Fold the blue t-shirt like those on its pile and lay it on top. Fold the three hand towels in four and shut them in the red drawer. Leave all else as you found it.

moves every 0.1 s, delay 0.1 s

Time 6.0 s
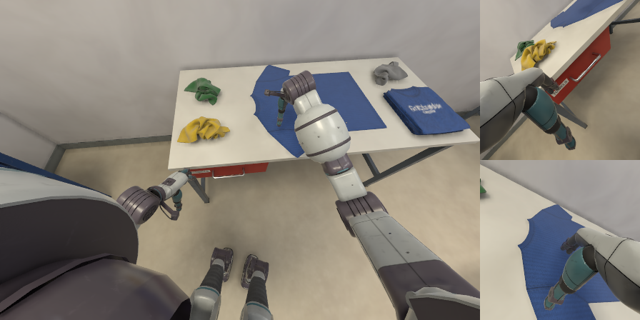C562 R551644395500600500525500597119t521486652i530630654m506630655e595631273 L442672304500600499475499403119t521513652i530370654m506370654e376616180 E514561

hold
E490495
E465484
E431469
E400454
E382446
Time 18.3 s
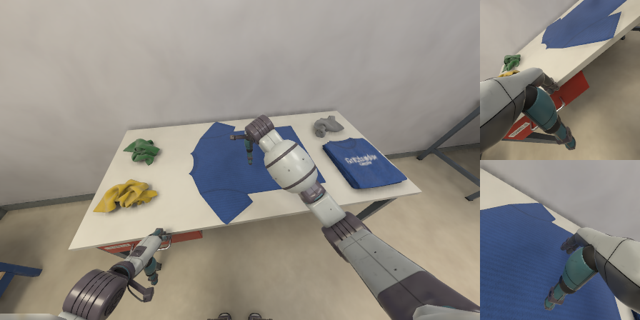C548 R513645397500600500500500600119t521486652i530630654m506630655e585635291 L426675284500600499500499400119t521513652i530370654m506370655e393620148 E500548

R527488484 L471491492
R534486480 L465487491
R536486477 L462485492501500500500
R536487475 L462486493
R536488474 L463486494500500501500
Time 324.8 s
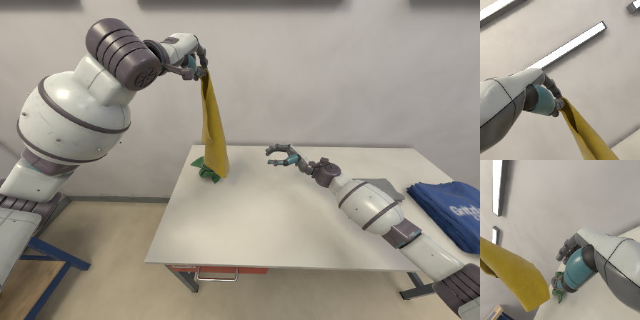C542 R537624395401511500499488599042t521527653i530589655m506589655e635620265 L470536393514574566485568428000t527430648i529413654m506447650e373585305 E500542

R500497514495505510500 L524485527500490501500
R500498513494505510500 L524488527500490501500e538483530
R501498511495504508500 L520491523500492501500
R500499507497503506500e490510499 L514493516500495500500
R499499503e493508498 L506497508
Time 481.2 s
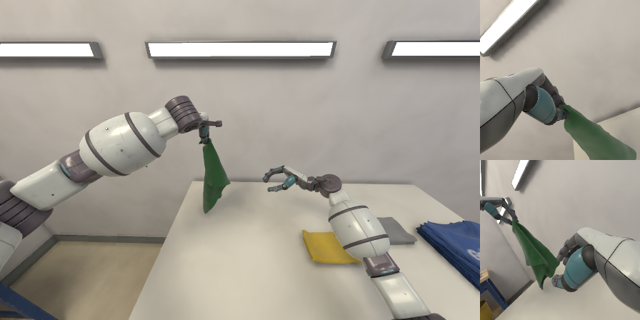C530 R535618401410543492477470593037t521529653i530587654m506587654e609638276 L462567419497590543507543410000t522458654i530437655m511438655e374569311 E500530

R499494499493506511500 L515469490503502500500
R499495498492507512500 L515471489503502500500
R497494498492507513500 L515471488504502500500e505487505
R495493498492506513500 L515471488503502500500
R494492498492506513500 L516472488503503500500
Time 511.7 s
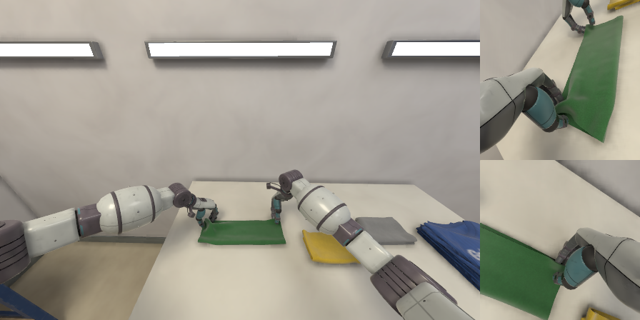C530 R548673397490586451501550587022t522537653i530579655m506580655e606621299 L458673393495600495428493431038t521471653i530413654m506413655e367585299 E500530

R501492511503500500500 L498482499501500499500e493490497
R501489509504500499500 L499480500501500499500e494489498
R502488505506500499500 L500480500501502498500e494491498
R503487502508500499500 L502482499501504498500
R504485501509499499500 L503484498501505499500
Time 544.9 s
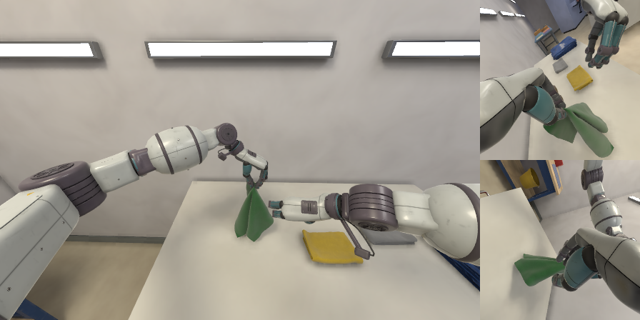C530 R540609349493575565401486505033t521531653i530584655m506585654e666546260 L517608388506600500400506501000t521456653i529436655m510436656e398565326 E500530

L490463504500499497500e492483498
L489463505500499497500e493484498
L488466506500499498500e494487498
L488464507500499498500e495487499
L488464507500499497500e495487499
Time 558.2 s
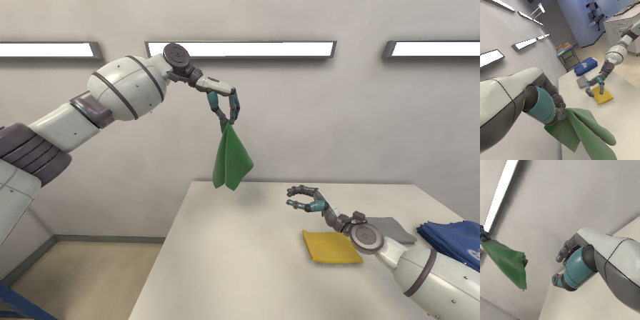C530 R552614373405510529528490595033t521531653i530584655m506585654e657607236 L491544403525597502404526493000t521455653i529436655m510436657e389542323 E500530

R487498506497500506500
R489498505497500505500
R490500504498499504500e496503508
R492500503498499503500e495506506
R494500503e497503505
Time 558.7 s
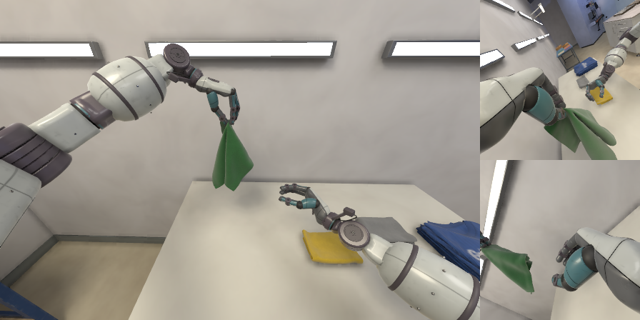C530 R545613376404502527527498596033t521531653i530584655m506585654e654610242 L491544403525597502404526493000t521455653i529436655m510436657e389542323 E500530

R495500502499500502500e499500504
R497499501e499500503
Re500500501
hold
hold
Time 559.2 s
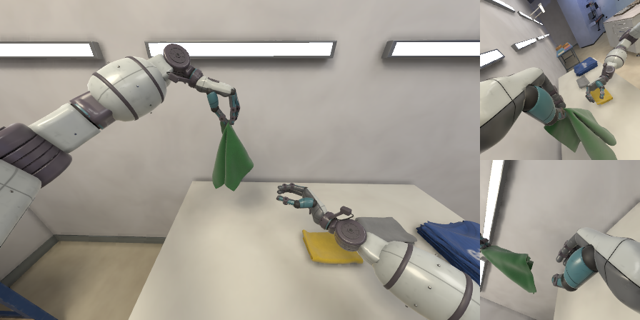C530 R544613377404500527527500596033t521531653i530584655m506585654e653611244 L491544403525597502404526493000t521455653i529436655m510436657e389542323 E500530

hold
hold
hold
hold
hold
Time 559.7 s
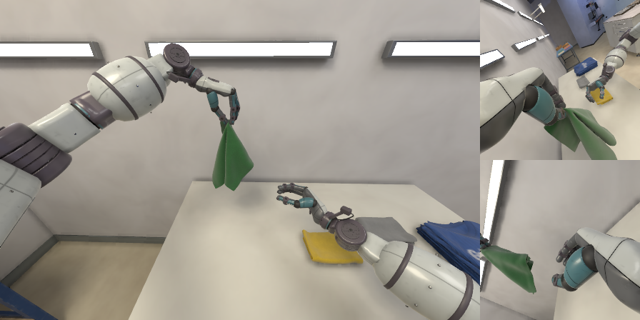C530 R544612377404500527527500596033t521531653i530584655m506585654e653611244 L491544403526597502404526493000t521455653i529436655m510436657e389542323 E500530

hold
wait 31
R495502504500498502500
R489504508499495504500
R482507513498492506500
R479507516499490507500e458546511
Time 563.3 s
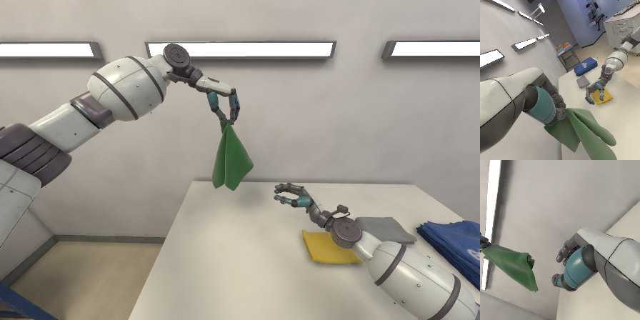C530 R540613379403497522522502597033t521531653i530584655m506585654e648618244 L491544403525597502404526493000t521455653i529436655m510436657e389542323 E500530

R476507515499489508500e456541515
R475504514499490508500e459532518
R474503511498490508500e462526519
R473503509498489508500e465520520
R473501508498489508500e470514521
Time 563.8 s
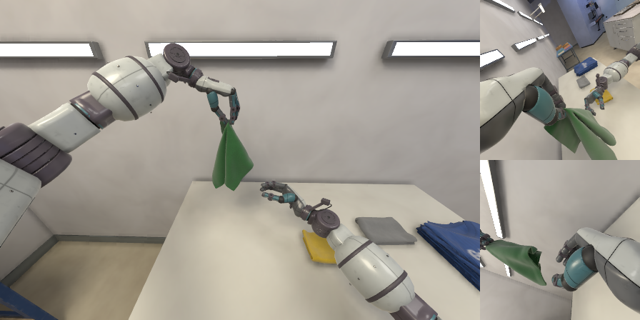C530 R527616385402482502501506600033t521531653i530584655m506585654e626638253 L491544403525597502404525493000t521455653i529436655m510436657e389542323 E500530

R472499507497490507500e474509521
R471499506496490507500
R471497505496490507500
R471495503496492505500
R470494501497494503500
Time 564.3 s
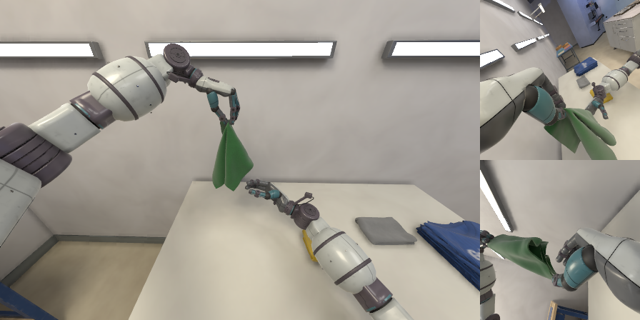C530 R512614388406468485480511597033t521531653i530584655m506585654e610644264 L491544403525597502404526493000t521455653i529436655m510436657e389542323 E500530

R471491498499497502500
R472490495
R477490494e500498505
R483493495e502497504
R492496497e501498502
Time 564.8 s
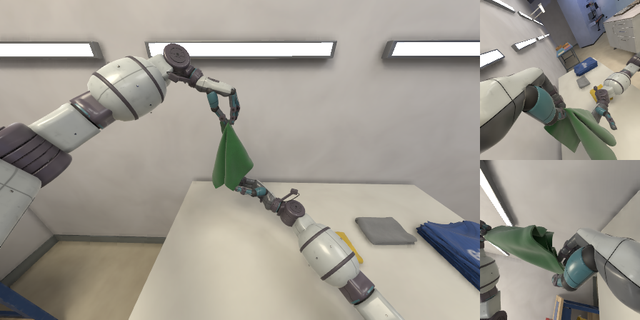C530 R498609386408466482476512596033t522531653i530584655m506585654e604645270 L491544403526597502404526493000t521456653i529436655m510436657e389542323 E500530

Re500499500
hold
hold
hold
hold
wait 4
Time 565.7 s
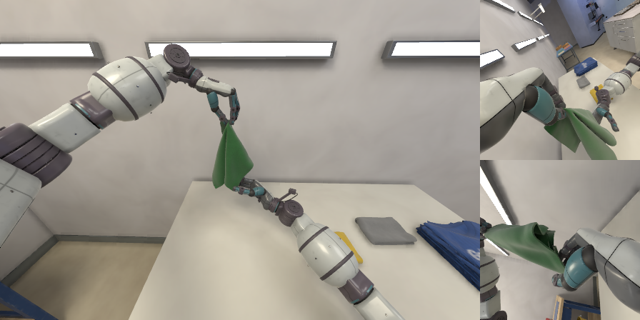C530 R496609386408466482476512596033t521531653i530584655m506585654e604644270 L491544403526597502404526493000t521456653i529436655m510436657e389542323 E500530

hold
hold
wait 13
Rt500504500i500497500m500498500
Rt500506500i500495500m500495500
Ri500495500
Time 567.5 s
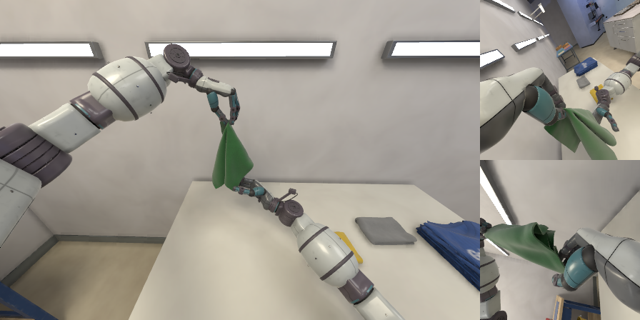C530 R496609386408466482476512596031t522532653i530584655m506584654e604644270 L491544403526597502404526493000t521456653i529436655m510436657e389542323 E500530

Rt500505500i500494500m500495500
Rt500504500i500494500m500495500
Rt500504500i500494500m500495500
Rt500504500i500494500m500495500
Rt500505500i500494500m500495500
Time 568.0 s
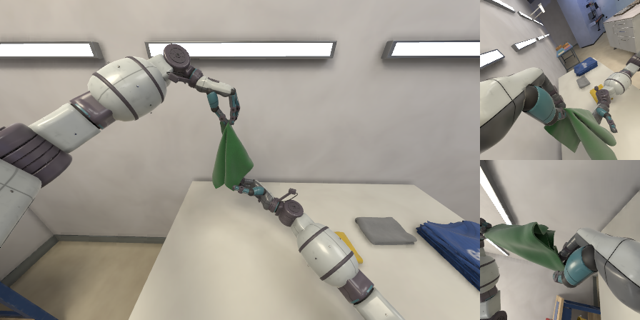C530 R496609386408466482476512596015t522540653i530575655m506576654e604644270 L491544403526597502404526493000t521456653i529436655m510436657e389542323 E500530

Rt499505500i500494500m500495500
Rt499505500i500494500m500495500
Rt500505500i500494500m500495500
Rt500505500i500493499m500495500
Rt500507499m500495500
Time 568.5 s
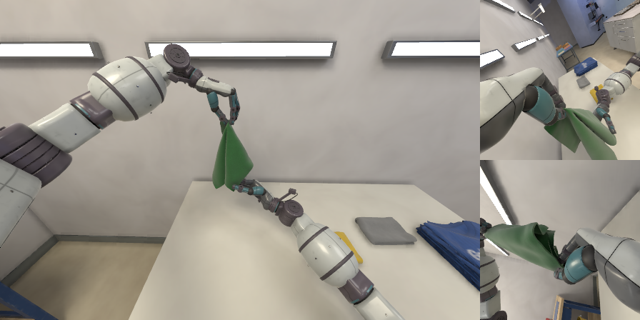C530 R496609386408466482476512596002t521545654i530567656m506569655e604644270 L491544403526597502404526493000t521456653i529436655m510436657e389542323 E500530

Rt500503499m500494500
Rm500494500
Rt501517495i499488496m500496497
Rt503531489i499480492m501493495
Rt505543481i498473487m501489492
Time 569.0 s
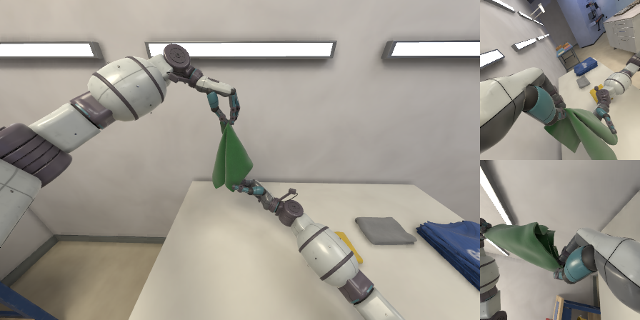C530 R496609386408466482476512596000t521544655i530565656m505564656e604644270 L491544403526597502404526493000t521456653i529436655m510436657e389542323 E500530

hold
Ri493478489
Ri496476488
hold
Rm503488494
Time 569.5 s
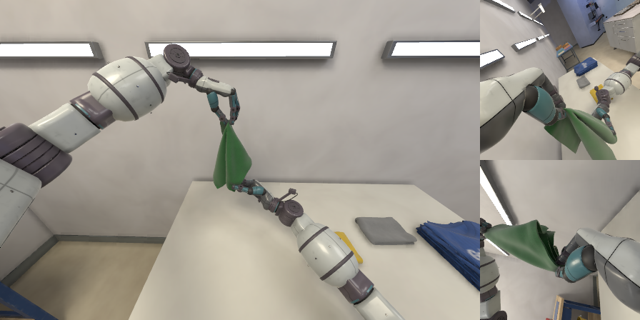C530 R496609386408466482476512596000t519549653i531562655m504564654e604644270 L491544403526597502404526493000t521456653i529436654m510436657e389542323 E500530

hold
hold
hold
hold
hold
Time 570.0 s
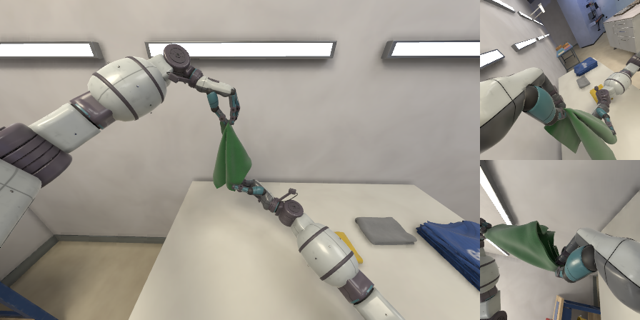C530 R496609386408466482476512596000t519549654i531562655m507565654e604644270 L491544403526597502404526493000t521456653i529436654m510436657e389542323 E500530

hold
hold
hold
hold
hold
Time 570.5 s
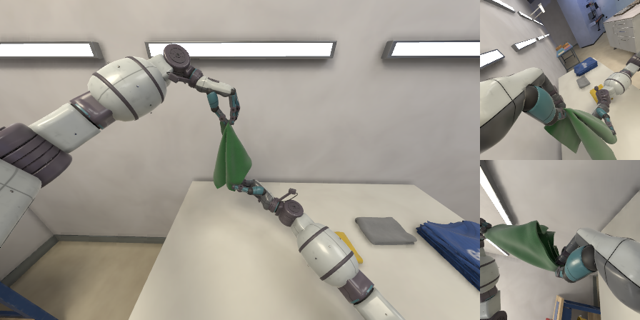C530 R496609386408466482476512596000t519549654i531562655m507565654e604644270 L491544403526597502404526493000t521456653i529436654m510436657e389542323 E500530

hold
hold
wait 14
R506497500501501497500 L495500500499500499500
R512494500502502494500 L491500501498499498500
R519490500503503490500 L486500501497498497500
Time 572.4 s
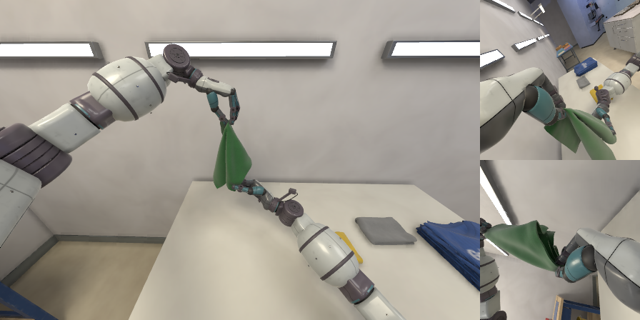C530 R497609386407467482477512597000t519549654i531562655m507565654e606644270 L490544403526597501404526493000t521456653i529436654m510436657e388542323 E500530

R522488500504504487500 L484501500497498497500
R524486501505505485500 L482502500496497496500
R523485500505504485500 L482503501496497496500
R522484501505504485500 L482504501496498496500
R520484501505504485500 L484504501496498497500e490504494
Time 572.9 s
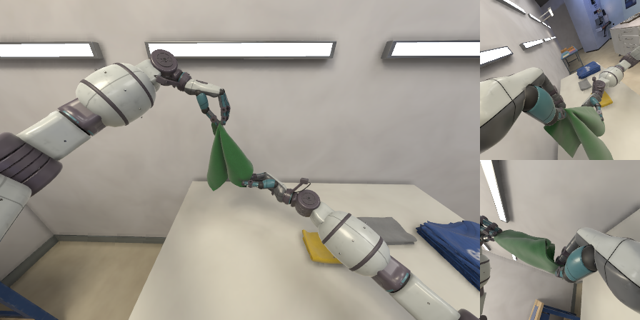C530 R508603386401491488487509599000t519549653i531562655m507565655e627626273 L481545404532595497406531486000t521455653i529436654m510436657e383546320 E500530

R519483501505504486500 L485505501496497497500e489504493
R517482500505505486500 L486505500496498496500e491506494
R515481501505505485500e531439508 L486505500496498496500
R513481501505504485500e524445507 L487505501496497496500
R510482501504504485500 L489506501496497496500
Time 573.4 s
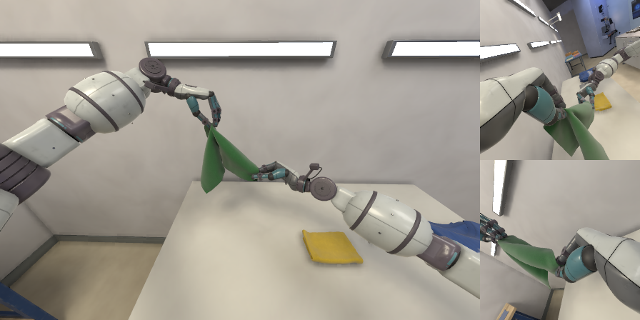C530 R518595387402518497498502600000t519549653i531562655m507566655e647597277 L474547404539592491409536480000t521455653i529436655m510436657e378549316 E500530

R508481501504504485500 L490506501496498496500
R506480502505504485500 L491507500496498497500
R505479502505504486500 L491507500496497497500
R504477502505505486500 L491509499496497496500
R503476502505505485500 L492511499496498496500
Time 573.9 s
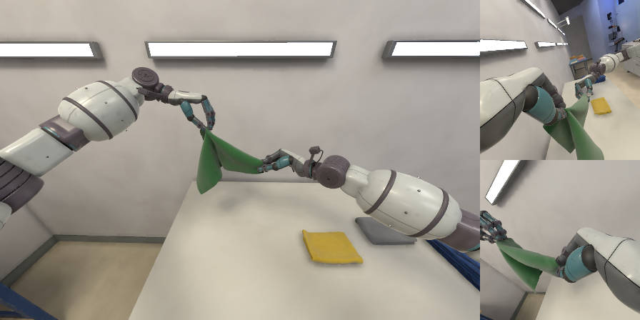C530 R522586388410543507505493600000t519549653i531562655m507566655e652584279 L468550404545588487413541473000t521455653i529436655m510436657e374553313 E500530

R503475503505505485500 L492512499496498496500
R503474504505504486500e497482513 L492511499496497496500
R502475503504504486500e496481514 L493512498496497496500
R501475502504505485500e494482516 L494513498496498496500
R500475502505505485500i497475488e492483517 L494514498496498497500
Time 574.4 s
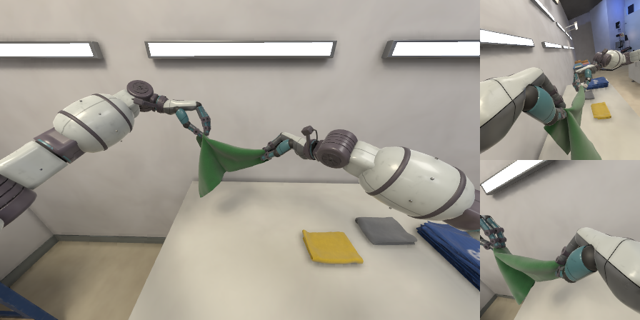C530 R525573390425563520510482598000t519549653i531562655m507566655e650576284 L465556403552583483417545465000t521455653i529436655m510436657e370559310 E500530

R499476503505504485500 L495514498496497497500m497516491
R499475503505504485500 L496512498496497496500
R498477502504504485500 L497512498496497496500
R498477501504505486500 L499511499496497496500i500525489
R497477501505505486500 L500510499496498496500
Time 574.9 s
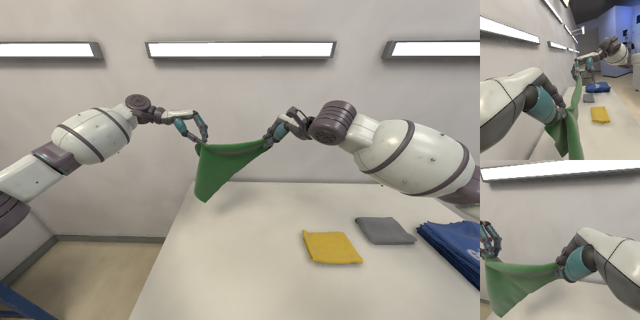C530 R526561392447579532512470595000t519549653i531562655m507566655e645567294 L463564402559578479422547458000t521455653i529436655m503440654e367565306 E500530

R495479501505505485500 L501511498496498496500
R493479501505504485500e483477521 L502510498496497496500t505462483i499525488e495506494
R492478501505504485500e482475521 L503510498496497496500
R491479501505505485500e480476521 L504509498497498496500
R490480501504505486500 L506510498496498496500
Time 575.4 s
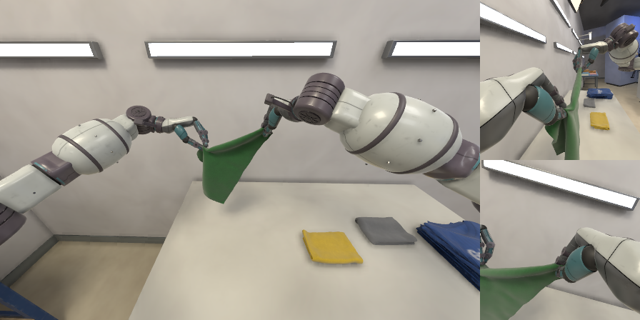C530 R524549393472586543511458590000t519549653i531562655m507566655e637556305 L464569401565572477428549451000t521455653i530437655m504441654e365570303 E500530

R489479501504505486500 L507509499496497496500
R488481501505505485500 L508511499496497497500
R487481501505505485500 L509510498496497497500
R487481500505505485500 L510509498496498496500
R486482500504504486500 L510509498497498496500
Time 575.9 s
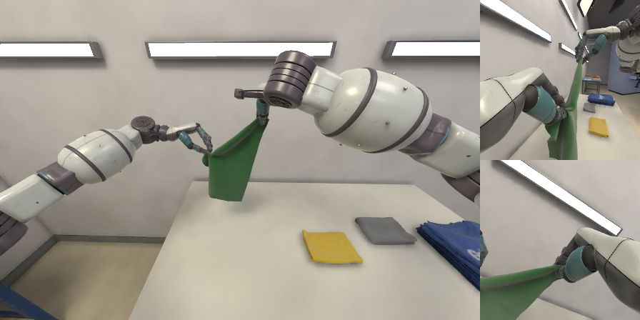C530 R520539394500585552506448585000t519549653i531562655m507566655e624544316 L468574400571566475434549444000t521455653i531437655m504441654e365575302 E500530

R488485501503503488500e479477512 L509507498497498497500
R491489500503503491500 L507505499498498498500
R496494499 L505503499
hold
hold
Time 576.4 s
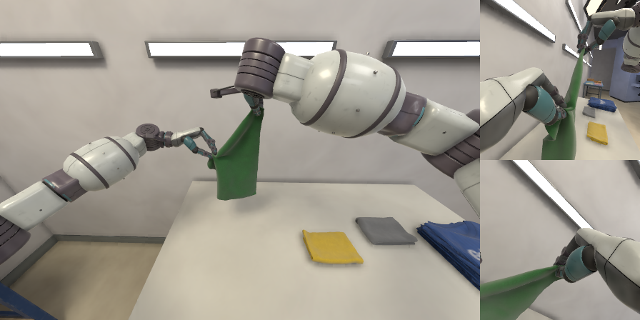C530 R515531394518581556501443582000t519549653i531562655m507566655e615534321 L472577399575561474438550440000t521455653i531437655m504441654e366578301 E500530

L500500500
hold
Lt505464484i498522489m503509494
Lt503480492i499507496m502499498
Lt501502498i500487500m501485500
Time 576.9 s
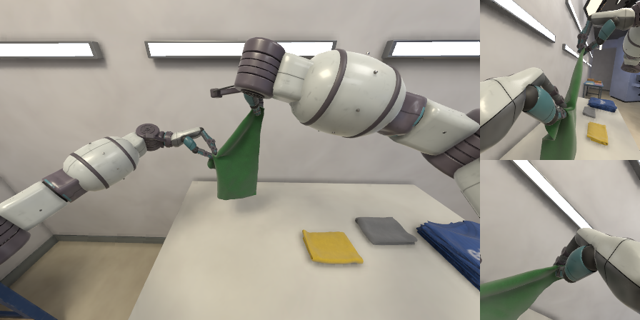C530 R515531394518581556501443582000t519549653i531562655m507566655e615534321 L472577399574562474438550440000t521455653i530437655m504441654e365578301 E500530

Lt500514500i500481501m500481501
Lt500517501i499479500m502483500
Li499487499m502486500
Lt500504500i500496499m501493500
Li500501500
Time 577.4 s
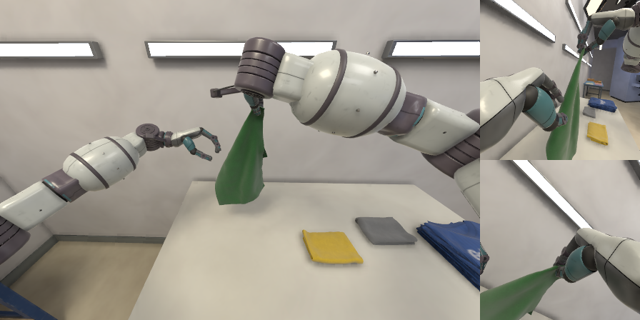C530 R515531394518581556501443582000t519549653i531562655m507566655e615534321 L472577399574562474438550440032t521468653i530415655m506419654e365578301 E500530

Lt500499500
hold
hold
hold
L499502500498498498500
